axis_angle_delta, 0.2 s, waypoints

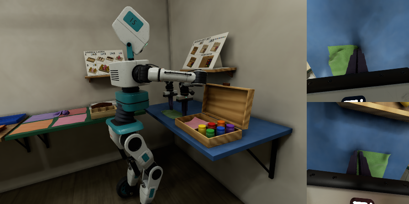R 418 -157 817, 0 5 -100, -99 16 0, 6. L 453 61 817, -1 -5 -100, 99 -15 0, 2. Base. Camera -408 -1080 1234, 49 84 -23, 85 -52 -8

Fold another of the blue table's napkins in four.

right position: 0.0 0.0 0.1; rotation: -0.09 0.15 0.98 0.8; gripper: 1.7
left position: 0.0 0.0 0.0; rotation: 0.00 -0.11 0.99 0.5; gripper: 2.0
base: 0.0 0.0 -0.1
